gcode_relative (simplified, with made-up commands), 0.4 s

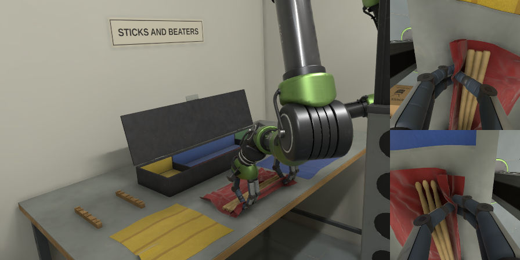R 282 -123 825, 0 -1 -100, -100 0 0, 0, tips 0 -6 145, 12 4 146, -12 4 146. L 283 112 826, 0 0 -100, 100 0 0, 0, tips 0 7 145, 12 -4 147, -12 -4 147. Base. Camera -289 822 1295, 72 -65 -24, -68 -73 -8

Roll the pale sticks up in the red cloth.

T1 G91 G1 X8.7 Y-0.2 Z10.1
T2 G91 G1 X8.4 Y0.0 Z9.8 A0.0 B0.0 C0.0 S0.3
